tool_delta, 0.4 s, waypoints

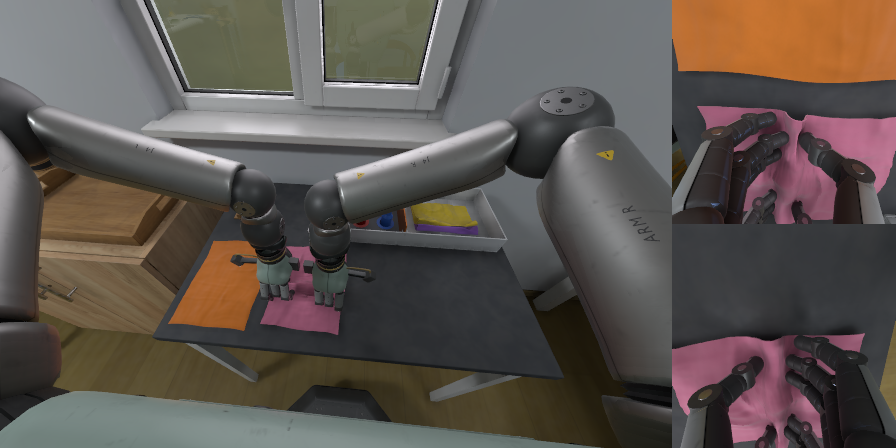R -11 551 257, 0 100 -2, -12 -2 -99, 24, tips 0 -33 145, 23 20 146, 0 9 147, -23 7 147. L -134 551 276, 0 100 -2, 13 2 99, 10, tips 0 26 144, 23 -17 145, 0 -2 145, -23 -8 145. Base. Head 5 48. Camera 569, 0 75 67, 100 0 0

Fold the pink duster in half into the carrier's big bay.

R500499502500500500482t500516497i500492498m500492497r500491496 L500499503500500500490t500481494i500512498m500512496r500511497 B500500500
